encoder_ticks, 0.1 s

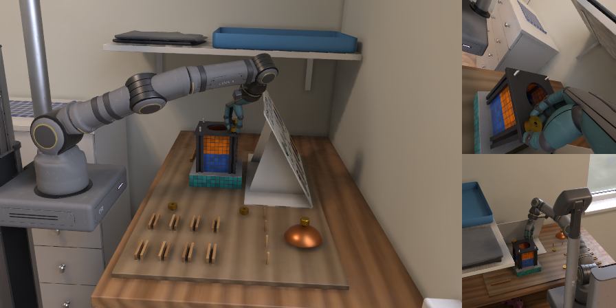R joints 8 61 62 39 -14 103 -96, 509 184 997, 0 0 -100, -62 78 0, 21, tips 13 22 104, 20 56 106, 6 56 105. Torso joints 495. Base. Camera 579 -1007 1344, -6 94 -34, 100 8 3
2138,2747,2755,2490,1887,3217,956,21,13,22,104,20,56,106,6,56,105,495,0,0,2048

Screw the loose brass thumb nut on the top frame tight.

2138,2746,2755,2491,1887,3216,958,4,14,32,102,19,50,104,5,51,104,495,0,0,2048
